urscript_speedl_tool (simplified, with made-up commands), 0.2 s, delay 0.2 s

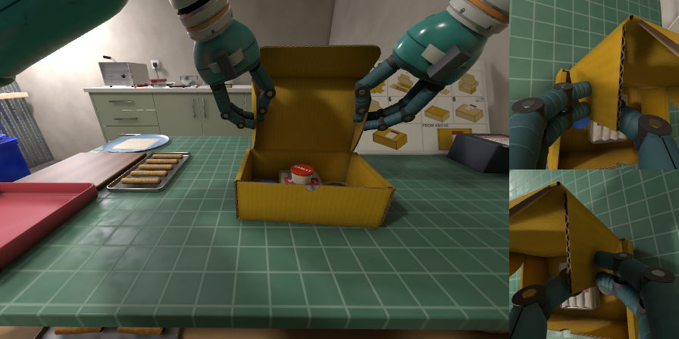R 191 63 339, -28 79 55, 92 38 -8, 0, tips 0 -8 145, 12 7 146, -12 8 146. L 1 65 360, 35 80 48, 93 -37 -7, 0, tips 0 6 146, 12 -9 146, -12 -9 146. Base. Head 0 26. Camera 221, 0 43 90, 100 0 0

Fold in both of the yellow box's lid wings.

right: speedl(in_tool([0.002, -0.006, 0.000, -0.04, 0.01, 0.07]), a=5)
right: rq_move(255)
right: set_thumb([0.000, 0.000, 0.000])
right: set_index([0.000, 0.000, 0.000])
right: set_middle([0.000, 0.000, 0.000])
left: speedl(in_tool([0.003, 0.008, 0.000, 0.02, 0.06, -0.04]), a=5)
left: rq_move(255)
left: set_thumb([0.000, 0.000, 0.000])
left: set_index([0.000, 0.000, 0.000])
left: set_middle([0.000, 0.000, 0.000])
set_base([0.000, 0.000, 0.00])
set_head([0.00, 0.00])
